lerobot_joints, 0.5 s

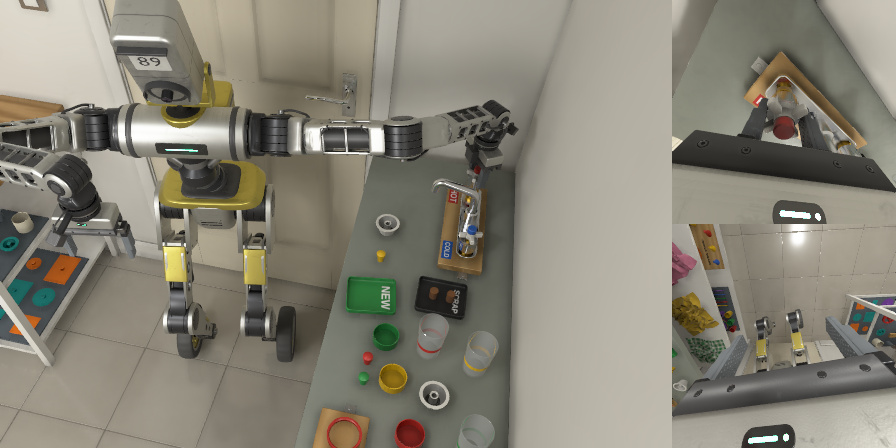R joints 120 34 -93 102 -63 98 -110, 388 -110 258, 0 0 -100, 0 -100 0, 110. L joints 130 64 76 65 65 77 161, -28 732 100, 0 0 -100, 94 33 0, 41. Torso joints 387. Camera 1116 371 1190, -66 -1 -75, -3 100 2
{"right_j1.pos": 120.1, "right_j2.pos": 33.8, "right_j3.pos": -93.2, "right_j4.pos": 102.5, "right_j5.pos": -62.5, "right_j6.pos": 97.8, "right_j7.pos": -110.1, "right_grip.pos": 100, "left_j1.pos": 130.0, "left_j2.pos": 64.2, "left_j3.pos": 76.4, "left_j4.pos": 64.8, "left_j5.pos": 64.7, "left_j6.pos": 76.9, "left_j7.pos": 161.3, "left_grip.pos": 37, "t1.pos": 386.6}

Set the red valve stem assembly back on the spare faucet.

{"right_j1.pos": 120.1, "right_j2.pos": 33.9, "right_j3.pos": -93.2, "right_j4.pos": 102.5, "right_j5.pos": -62.5, "right_j6.pos": 97.8, "right_j7.pos": -110.1, "right_grip.pos": 100, "left_j1.pos": 129.1, "left_j2.pos": 64.9, "left_j3.pos": 79.2, "left_j4.pos": 65.2, "left_j5.pos": 64.4, "left_j6.pos": 74.6, "left_j7.pos": 161.7, "left_grip.pos": 28, "t1.pos": 386.6}
